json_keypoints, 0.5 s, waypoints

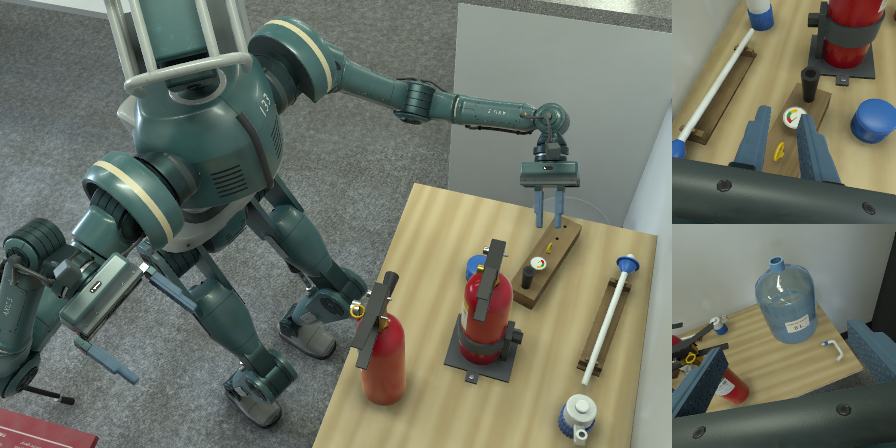R 335 -381 487, 89 10 -44, 10 -99 -2, 110. L 576 343 137, 44 -72 -54, -90 -34 -27, 25. Base. Camera 860 -541 1321, -43 43 -80, 78 62 -9
{"right": {"points": [228.1, -393.1, 539.9, 328.3, -316.2, 488.3, 341.8, -445.4, 485.5]}, "left": {"points": [523.3, 428.5, 202.8, 555.3, 334.9, 131.3, 596.0, 350.3, 143.6]}, "base": [0.0, 0.0, 0.000]}

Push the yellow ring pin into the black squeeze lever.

{"right": {"points": [228.0, -393.1, 540.0, 328.2, -316.2, 488.4, 341.8, -445.4, 485.7]}, "left": {"points": [544.6, 439.0, 170.4, 567.3, 341.2, 100.9, 608.1, 360.7, 101.4]}}
